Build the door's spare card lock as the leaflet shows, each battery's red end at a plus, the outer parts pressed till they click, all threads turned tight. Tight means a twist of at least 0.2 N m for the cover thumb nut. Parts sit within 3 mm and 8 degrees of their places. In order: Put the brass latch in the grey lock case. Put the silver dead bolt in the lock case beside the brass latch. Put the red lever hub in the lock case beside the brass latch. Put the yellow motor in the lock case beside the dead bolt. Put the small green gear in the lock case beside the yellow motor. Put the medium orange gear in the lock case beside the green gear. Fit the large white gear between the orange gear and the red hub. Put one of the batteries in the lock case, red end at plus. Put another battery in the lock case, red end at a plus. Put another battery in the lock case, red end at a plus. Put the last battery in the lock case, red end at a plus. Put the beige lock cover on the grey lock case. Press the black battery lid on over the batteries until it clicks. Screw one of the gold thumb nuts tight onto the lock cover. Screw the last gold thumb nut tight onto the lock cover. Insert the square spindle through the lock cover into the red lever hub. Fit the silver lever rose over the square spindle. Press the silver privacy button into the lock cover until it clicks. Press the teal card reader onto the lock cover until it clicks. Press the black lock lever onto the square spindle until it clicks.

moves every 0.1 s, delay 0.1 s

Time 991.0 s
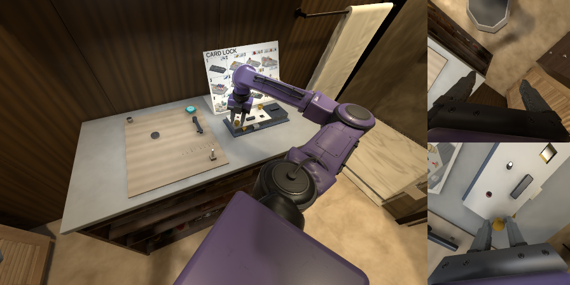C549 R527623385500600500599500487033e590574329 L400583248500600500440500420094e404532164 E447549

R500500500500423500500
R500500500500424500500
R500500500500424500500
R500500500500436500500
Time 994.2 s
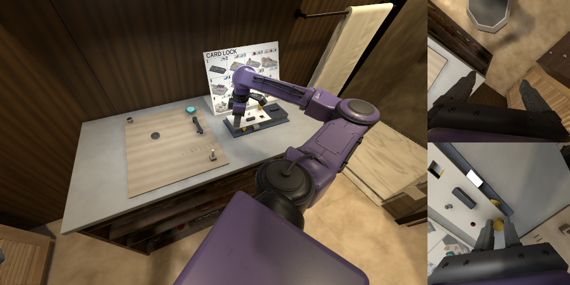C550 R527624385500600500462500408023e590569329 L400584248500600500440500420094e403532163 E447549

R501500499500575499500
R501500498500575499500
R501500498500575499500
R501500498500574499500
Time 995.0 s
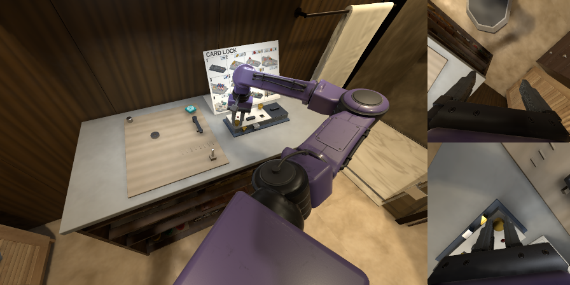C550 R527623385500600500405500530024e589562328 L400583248500600500440500420094e404532164 E447549

R501500500500543500500
hold
hold
hold
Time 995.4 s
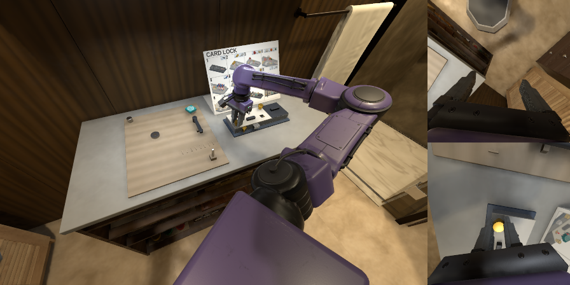C550 R527623385500600500434500575024e589560328 L400583248500600500440500420094e404532164 E447549

hold
R501500500500515499500
R501500500500530499500
R501500500500543500500
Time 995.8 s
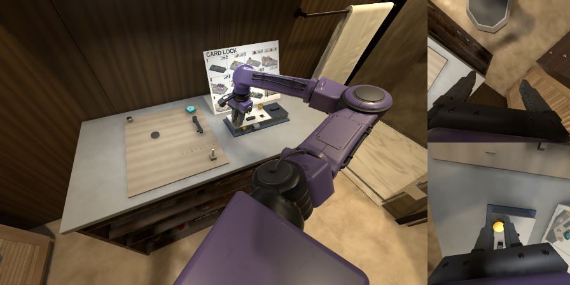C550 R527623385500600500437500578024e589560328 L400583248500600500440500420094e404532164 E447549

R501500499500546500500
R501499499500535500500
hold
hold
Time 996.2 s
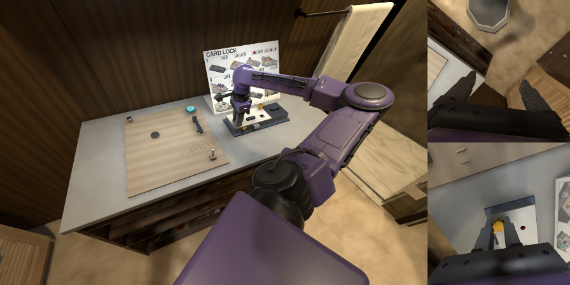C550 R527623385500600500476500597024e588558328 L400583248500600500440500420094e404532164 E447549

hold
hold
hold
R500499499500501500510
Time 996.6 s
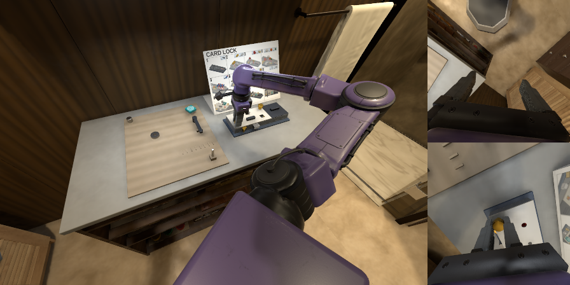C550 R527623385500600500483500599024e588557328 L400583248500600500440500420094e404532164 E447549

R500499499500501500505
hold
hold
R500494500
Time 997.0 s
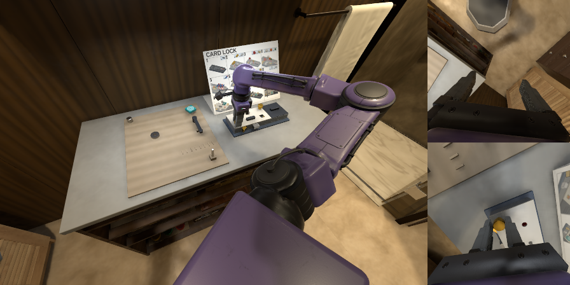C549 R527623385500600500484500599029e588557328 L400583248500600500440500420094e404532164 E447549

R499482499500499500500
R496474494500492500500
R490473485500480500500
R484479476500469500500
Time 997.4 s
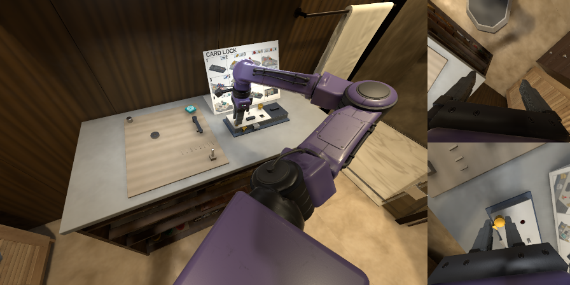C549 R526617384500600500478500597029e588557327 L400583248500600500440500420094e404532164 E447549

R480486471500462500500
R478491469500460500489
R478494468499459500500
R478496467499459500500
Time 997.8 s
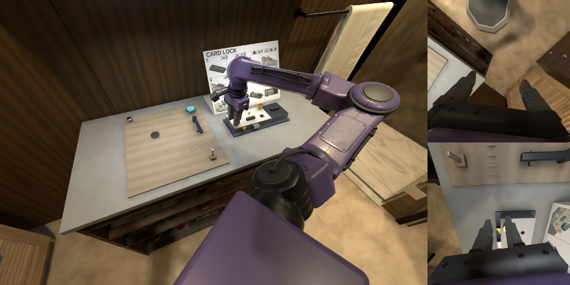C549 R520613375500600500440500580029e589558327 L400583248500600500440500420094e404532164 E447549

R478497467499459500500
R477499466499459500500
R477500466500459500500
R477501467500459500500
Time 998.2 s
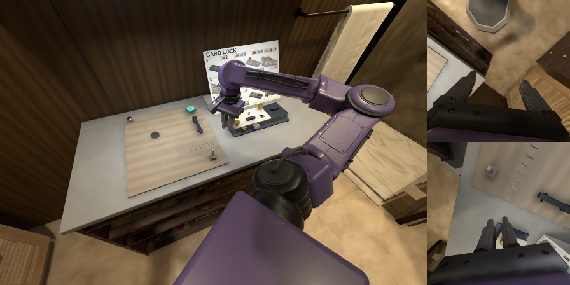C549 R513613364500600500412500547018e589560328 L400583248500600500440500420094e404532164 E447549

R477502467500459500500
R477503467499459500500
R477504467499459500500
R478506468499459500500
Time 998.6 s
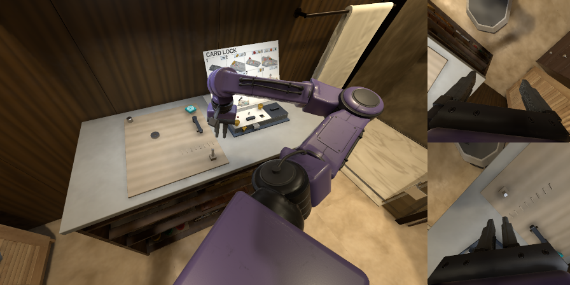C549 R506613354500600500400500504018e586563332 L400583248500600500440500420094e404532164 E447549

R479509469500459500500
R483510475500466500500
R489507483500478500500
R495504492499489500500
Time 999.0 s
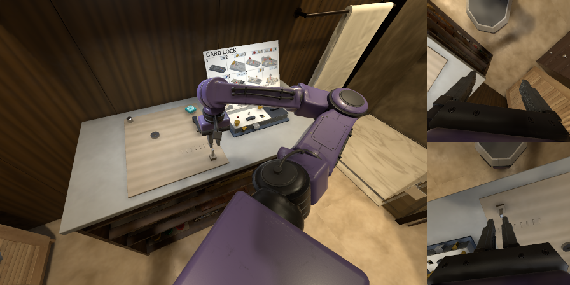C549 R500616346501600500406501466018e583567336 L400583248500600500440500420094e404532164 E447549

hold
hold
hold
R499508500
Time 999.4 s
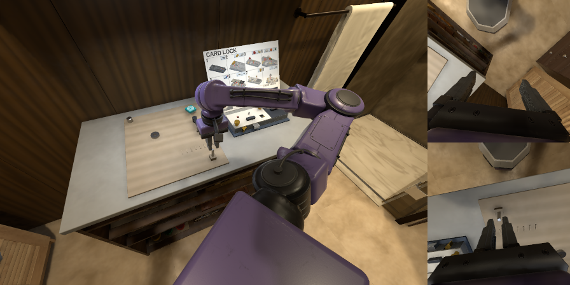C549 R500616345501600500407500463018e583567336 L400583248500600500440500420094e404532164 E447549

R499515499e502496499
R499520499e500497500
R500519499
R500516500
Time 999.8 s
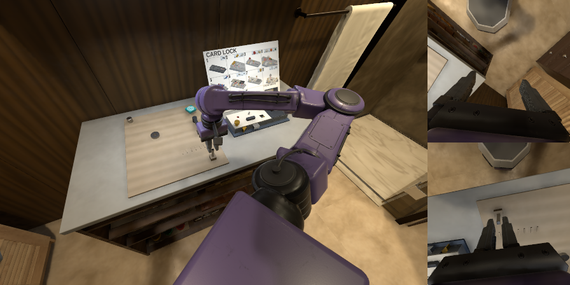C549 R499621345501600500407500463018e583567336 L400583248500600500440500420094e404532164 E447549

R500513500
R500508500
hold
hold
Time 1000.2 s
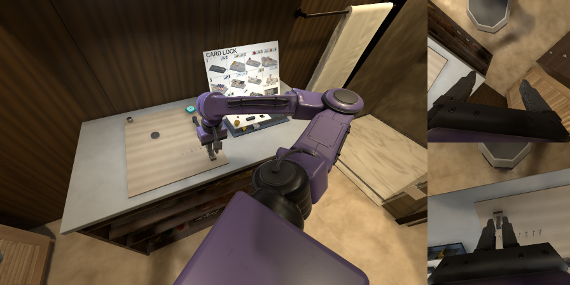C549 R499625345501600500407500463018e582567336 L400583248500600500440500420094e404532164 E447549

R500500500501500501482
hold
hold
R500500500500500500500
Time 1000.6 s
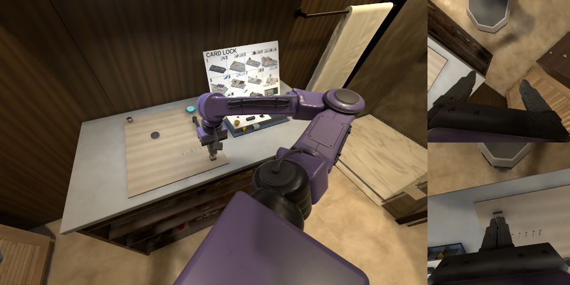C549 R499625345500600500407500463007e583567336 L400583248500600500440500420094e403532164 E447549

R500498500
R500492500
R500484500
R500478501
R500474504
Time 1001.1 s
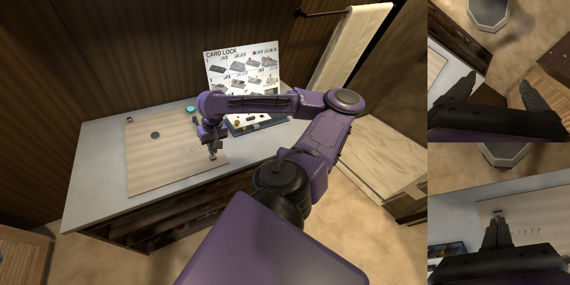C550 R499622345500600500407500463007e583566336 L400583248500600500440500420094e404532164 E447549

R501474515
R502475530
R506478548
R510483563
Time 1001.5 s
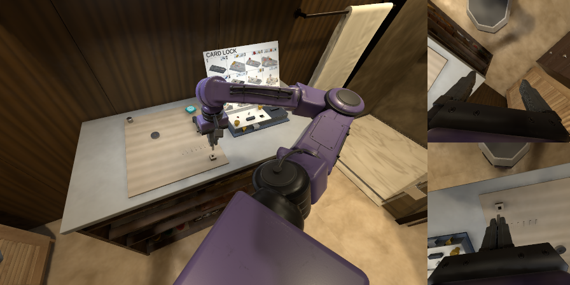C549 R500614350500600500407500463007e583567336 L400583248500600500440500420094e404532164 E447549

R518488572
R526492576
R535496575
R543499572
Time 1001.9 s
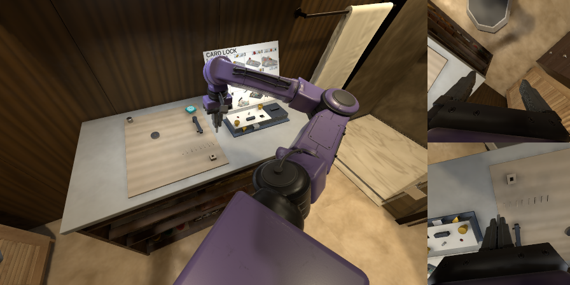C550 R506610374500600499407499463007e581568338 L400583248500600500440500420094e404532164 E447549

R550503566
R555505560
R554509549e507495493
R548512539
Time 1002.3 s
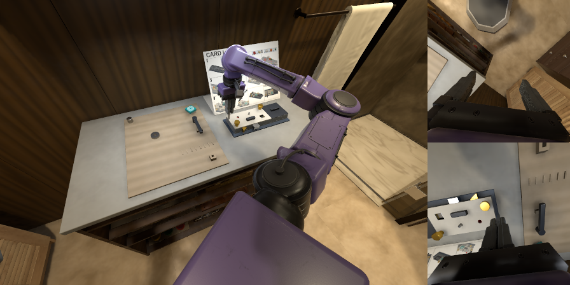C550 R520611392500600499407499463007e582568337 L400583248500600500440500420094e404532164 E447549

R534510524
R519506513
hold
hold
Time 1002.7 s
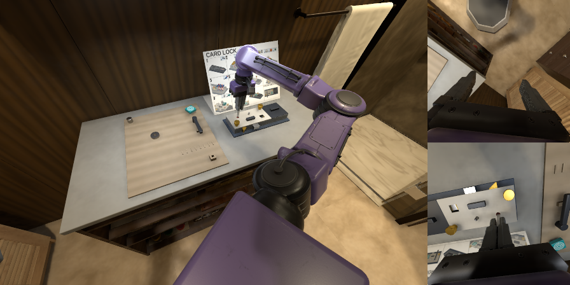C550 R530614400500600500407500463007e583567335 L400583248500600500440500420094e403532164 E447549

hold
hold
R500506500
R500512500
R500515499
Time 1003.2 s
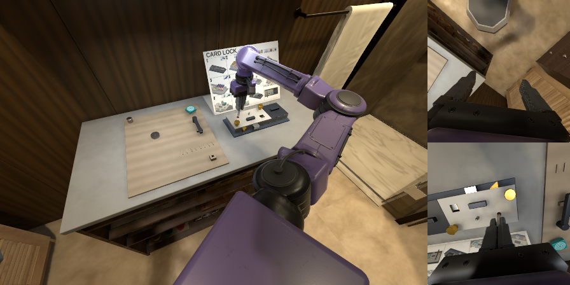C549 R531615400500600500407500463007e584567335 L400583248500600500440500420094e403532164 E447549

R500515499
R500510499
hold
hold
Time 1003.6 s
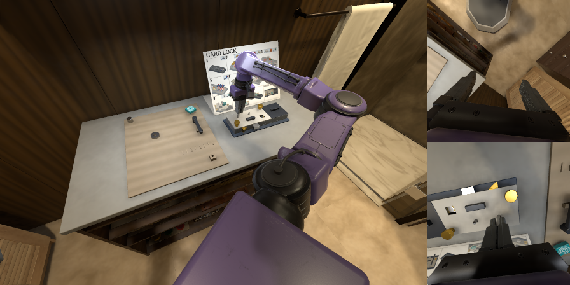C550 R531619400500600500407500463007e584567335 L400583248500600500440500420094e403532164 E447549

hold
hold
R500505500
R500510500
R500513500
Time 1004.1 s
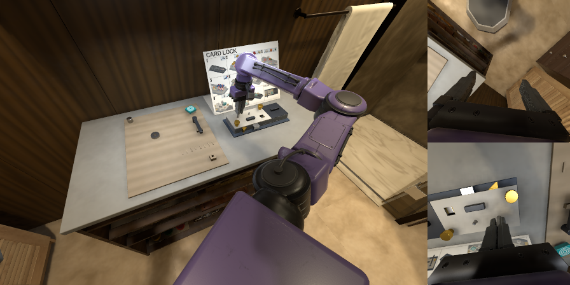C549 R531620400500600500407500463007e584567335 L400583248500600500440500420094e404532164 E447549

R500512500
R500509500
hold
hold
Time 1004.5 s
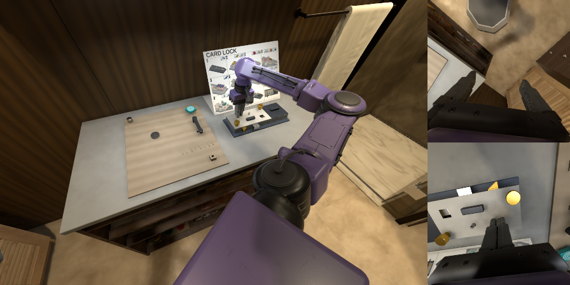C550 R531624400500600500407500463007e584568335 L400583248500600500440500420094e403532164 E447549

hold
hold
R500501500500500500510
R500501500500500500509
hold
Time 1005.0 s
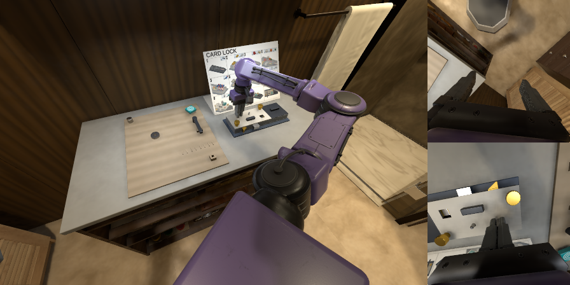C549 R531624400500600500407500463016e584568335 L400583248500600500440500420094e404532164 E447549

hold
R500497500
R500487500
R498476499
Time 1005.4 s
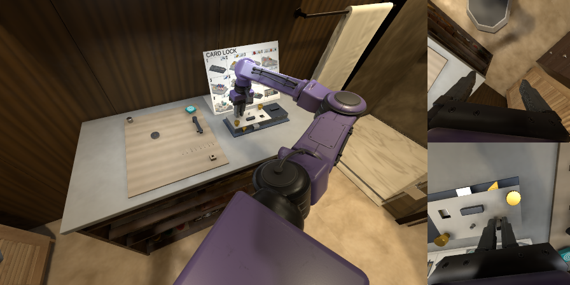C549 R531624400500600500407500463016e584568335 L400583248500600500440500420094e404532164 E447549

R487471497
R474473493500500500534
R453480489
R438486485
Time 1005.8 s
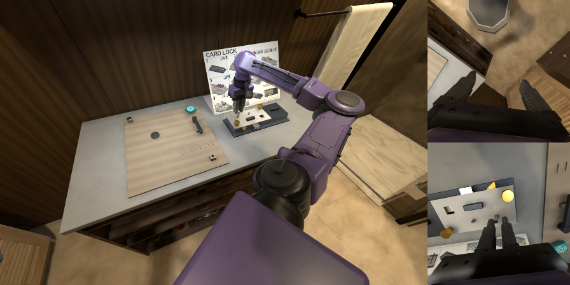C549 R528617399500600500407500463030e583568336 L400583248500600500440500420094e403532164 E447549

R426492483
R420496481
R418498480
R417499480
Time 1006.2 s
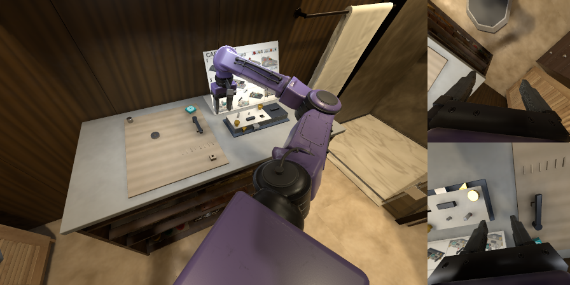C549 R504613394500600500407500463050e569574347 L400583248500600500440500420094e404532164 E447549

R417499480500500500500
R417500480
R417500480
R417500479
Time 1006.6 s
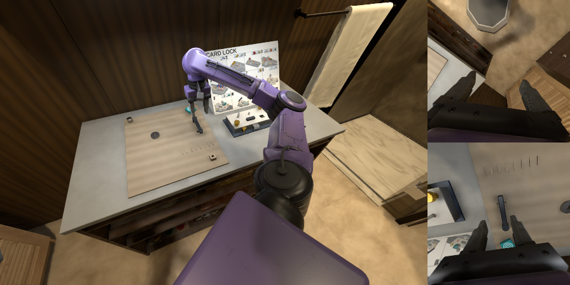C550 R479613388501600500407500463050e549578354 L400583248500600500440500420094e404532164 E447549

R418503479e429507506
R418507480e426506501
R420516480e428509495
R425525482e432511490
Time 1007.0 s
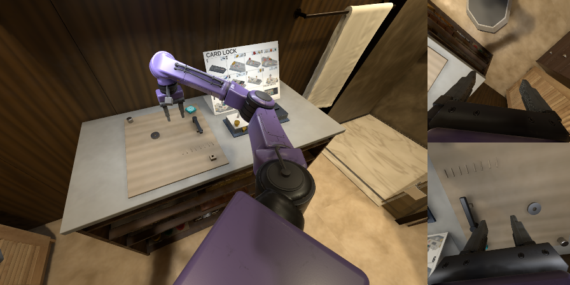C549 R456614383501600500407501463050e532580356 L400583248500600500440500420094e404532164 E447549

R440534485e446516488
R456539489e462519488
R475531494
R488519498
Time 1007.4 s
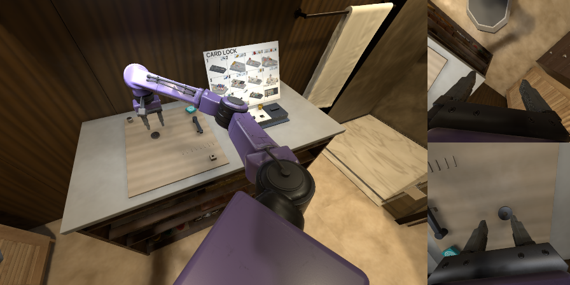C549 R436622377501600500407501463050e514583353 L400583248500600500440500420094e404532164 E447549

R497508500
hold
hold
hold
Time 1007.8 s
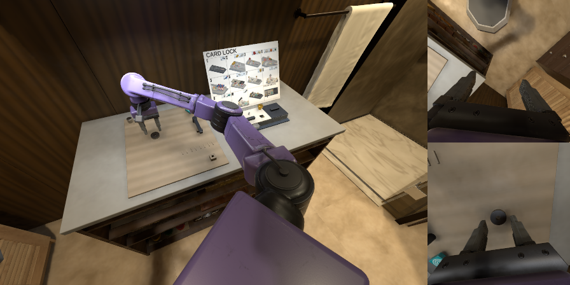C549 R432627377501600500407500463050e511586351 L400583248500600500440500420094e403532164 E447549

hold
R500511500
R501520500
R501525500
R501522500
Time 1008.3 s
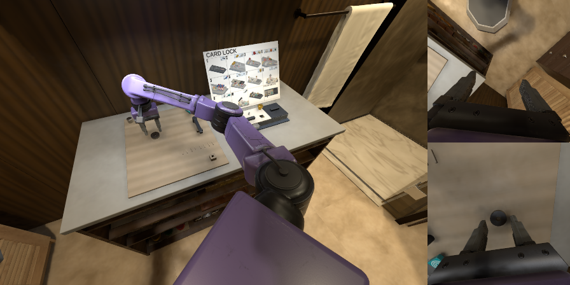C549 R433630377500600500407500463050e512587351 L400583248500600500440500420094e403532164 E447549

R500514500
hold
R500502500
R500500500500500500460
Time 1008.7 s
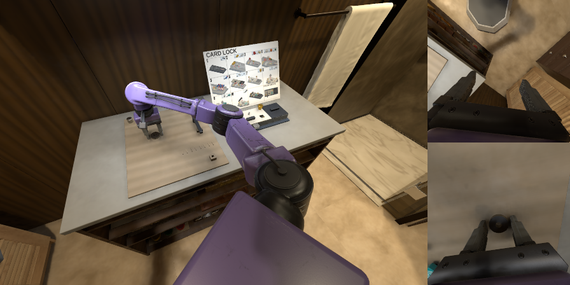C549 R433635377500600500407500463050e512589351 L400583248500600500440500420094e404532164 E447549

R500500500500500500460
R500500500500500500460
hold
R500497500
R502485501500501500500e501496501
